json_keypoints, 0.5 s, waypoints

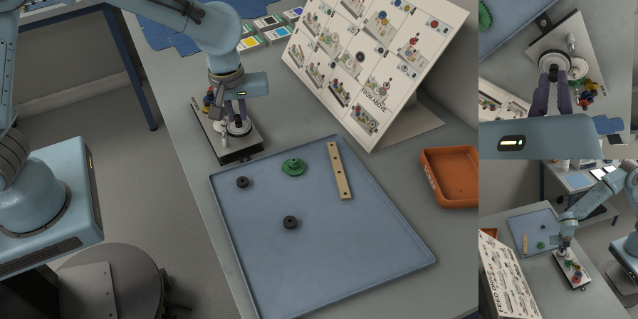R 544 -93 89, 1 0 -100, -94 34 -1, 14. Base. Camera 396 -674 589, 16 67 -73, 92 -36 -12
{"arm": {"points": [542.6, -93.6, 208.7, 560.0, -98.9, 88.9, 528.3, -87.5, 88.6]}, "base": [0.0, 0.0, 0.000]}

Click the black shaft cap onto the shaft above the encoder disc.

{"arm": {"points": [543.3, -94.0, 193.3, 557.3, -98.4, 73.4, 531.2, -89.0, 73.2]}, "base": [-0.1, 0.0, 0.000]}
